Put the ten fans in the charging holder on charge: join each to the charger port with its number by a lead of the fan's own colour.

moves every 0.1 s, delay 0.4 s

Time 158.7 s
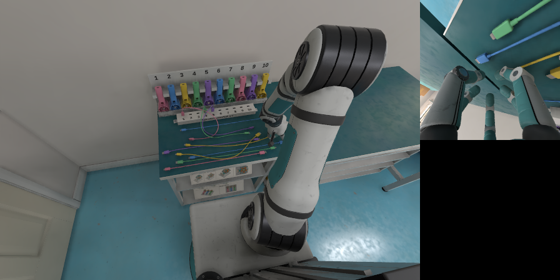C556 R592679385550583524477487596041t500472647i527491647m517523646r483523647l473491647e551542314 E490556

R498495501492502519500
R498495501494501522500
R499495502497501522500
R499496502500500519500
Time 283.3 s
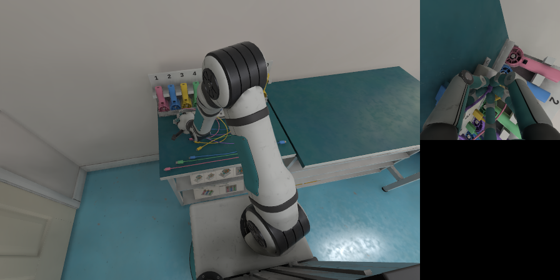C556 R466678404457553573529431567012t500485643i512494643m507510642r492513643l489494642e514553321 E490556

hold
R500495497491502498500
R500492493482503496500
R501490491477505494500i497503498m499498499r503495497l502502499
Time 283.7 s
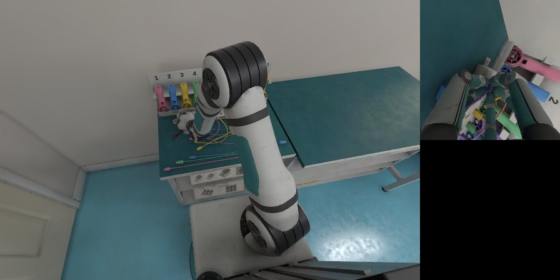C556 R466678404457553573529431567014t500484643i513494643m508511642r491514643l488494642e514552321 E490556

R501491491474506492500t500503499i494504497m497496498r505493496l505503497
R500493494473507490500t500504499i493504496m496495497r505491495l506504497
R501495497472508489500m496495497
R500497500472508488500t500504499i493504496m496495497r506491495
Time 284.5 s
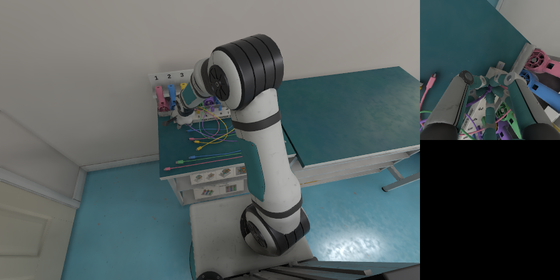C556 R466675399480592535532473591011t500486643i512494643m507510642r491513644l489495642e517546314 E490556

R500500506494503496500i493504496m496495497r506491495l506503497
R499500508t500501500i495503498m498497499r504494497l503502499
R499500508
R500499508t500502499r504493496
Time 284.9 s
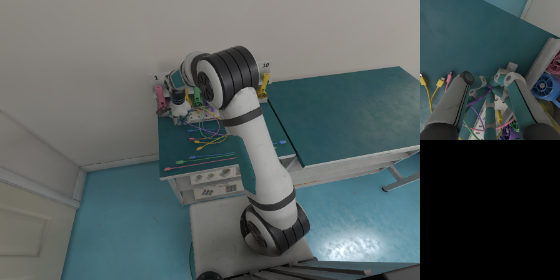C556 R466676400498600503542498591011t500486643i512494643m507509643r492513644l489495643e512556323 E490556

R500499506t500503499i494504497m497496498r505493496l504503498
R500499504
hold
R501498499t500504498i492504495m496495496r507492495l505503497
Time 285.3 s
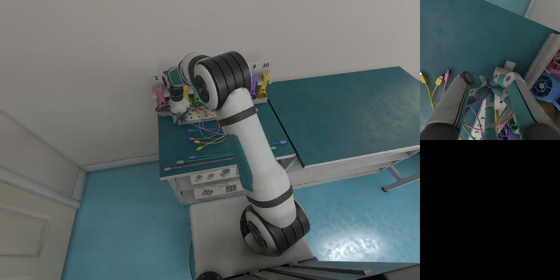C556 R465676403500600500543500590011t500486644i512494644m507509643r491513645l489495643e510560327 E490556

R501497497t500505497i491505494m495493495r508490493l507504496
R501497497t500506497i489505493m494492494r509489493l508504495
Rt500503499i494504497m497496498r506493496l504503498
hold
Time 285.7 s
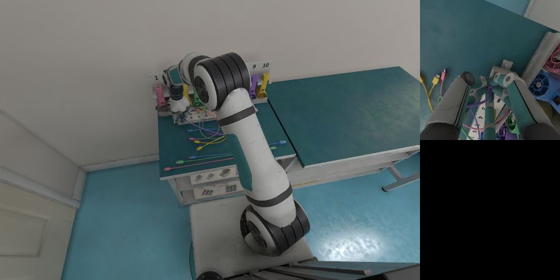C556 R465676404500600500543500590011t500486644i512494645m507509644r490512645l489495643e509562328 E490556

Rm497496497r506493495
Ri493504496r506492495
hold
hold
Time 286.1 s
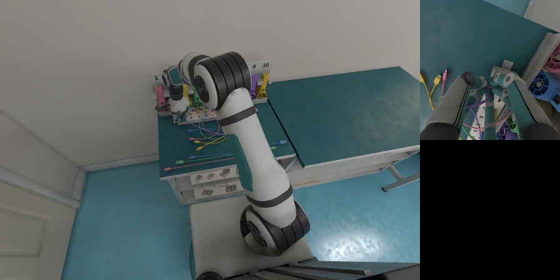C556 R465676404500600500543500590010t500487644i512494645m507509644r491512646l489495643e510561328 E490556

R502485498t500505497i490505494m495493495r508490493l507504496
R502469498t500510495i484507490m491488491r511485489l513506492
R503453499t500511494i483507489m491487490r512484488l514506491
R508446500499500500500
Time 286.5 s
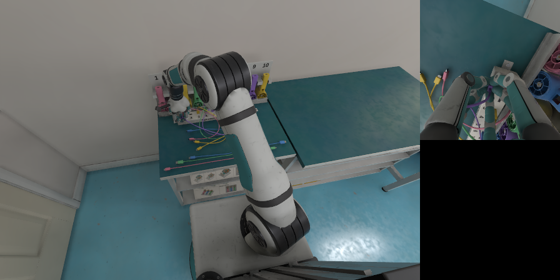C556 R465676404500600500543500590010t500487644i512494645m507509644r491512646l489495644e510561328 E490556

R523450505t500511493i482508487m490486489r513483486l515506489
R539462511498500500500t500513492i479508485m488484487r515481484l518507487
R550476514t500515491i477509483m487482485r516479482l520508485
R555487516t500515490i476510482m486481483r517478481l521508484
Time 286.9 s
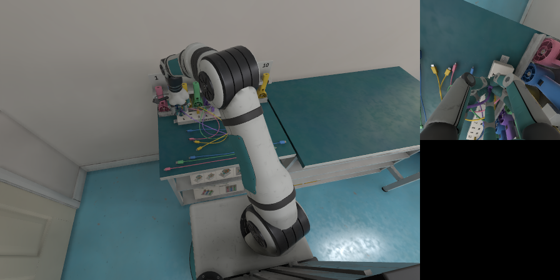C556 R466661403500600501543499590009t500488644i511495645m506508644r491512646l490496643e512556324 E490556

R557494517499500499500t500510494i482507488m490487489r513483487l514506490
R558497517i483507489m491487490r512484488l513506491
R558498517499501500500
R558498517
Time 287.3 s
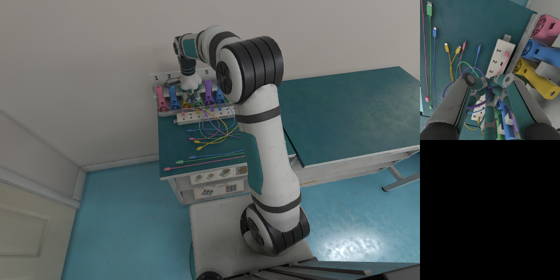C556 R484647408500600498543501590008t500488644i511495645m506508644r491511645l491496643e520550321 E490556

R558498517
R558498517501500500500
R557500517
R556506516502500500500
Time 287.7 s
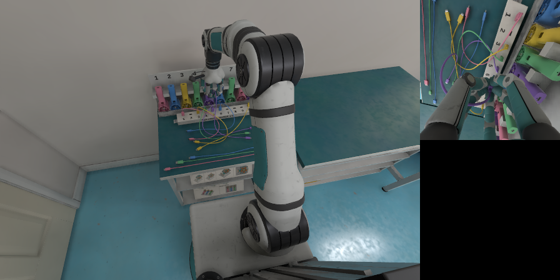C556 R509645416500600497543503590008t500488644i511495645m506508644r491511646l491496643e530549324 E490556

R550519516i482508488m490486489r513483487l515506490
R541532514501499499500
R524546511501499499500t500513492i479508485m488484486r515481484l518507487
R508553506t500515491i477509483m487482484r516479482l520508485
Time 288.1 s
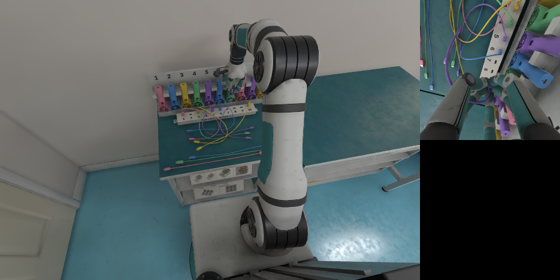C556 R534646424499600498543502590008t500488644i511495645m506508644r491511646l491496643e539552328 E490556

R500544502t500515490i476509482m486481483r517478481l521508484
R499530500t500515490
R499514499
R500504499501500500500t500510494i482507488m490486489r513483487l514506490
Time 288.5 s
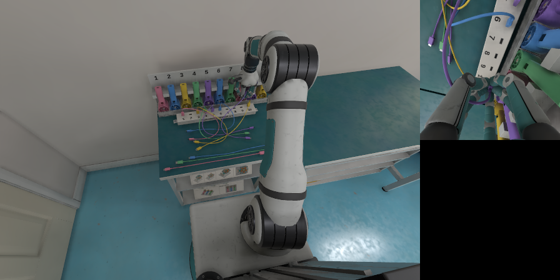C556 R548662430499600499543501590008t500488644i511495645m506508644r491511646l491496643e545559335 E490556

R500499499i483507489m490487490r512484488l514506491
hold
hold
hold
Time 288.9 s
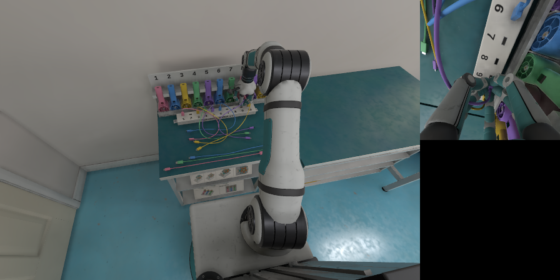C556 R548674430500600499543501590008t500489644i511495645m506508644r491511645l491496643e545565340 E490556

hold
hold
hold
R500501499
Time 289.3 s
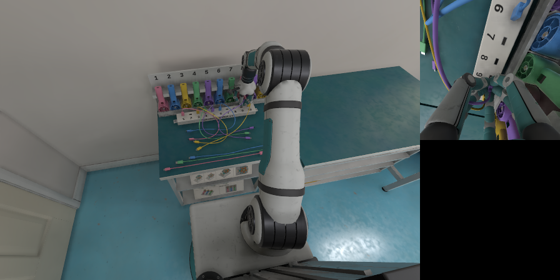C556 R548674430500600500543500590008t500488644i511495645m506509644r491511646l491496644e545564340 E490556

R500503500
R500504500
R500504500
R500504499t500511493i481508487m489485488r514482486l516506489
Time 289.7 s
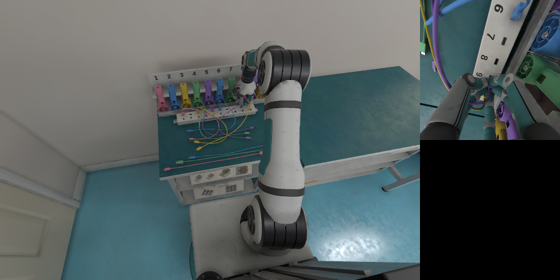C556 R548674430500600500543500590008t500488644i511495645m506509644r491511646l491496644e545564340 E490556

R500504499t500513492i478509485m488483486r515480484l518507487
R500505499t500515490i476509482m486481483r517478481l520508484
R500506499t500516489i475510481m486480482r517477480l521508483
hold
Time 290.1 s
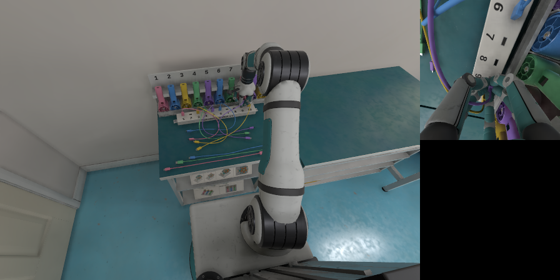C556 R548676431500600500543500590008t500488644i511495645m506509644r491511646l491496644e545565341 E490556

R500506499
hold
R500506499
R500505499
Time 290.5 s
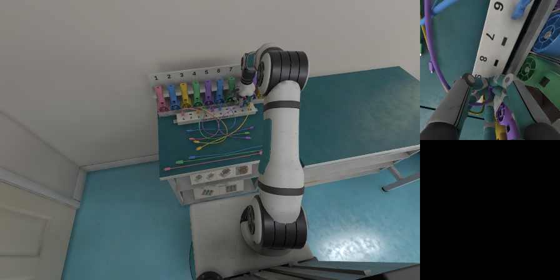C556 R548676431500600500543500590007t500489644i511495645m506508644r491511646l491496643e545566341 E490556

R500505499
R500506499
hold
R500506499
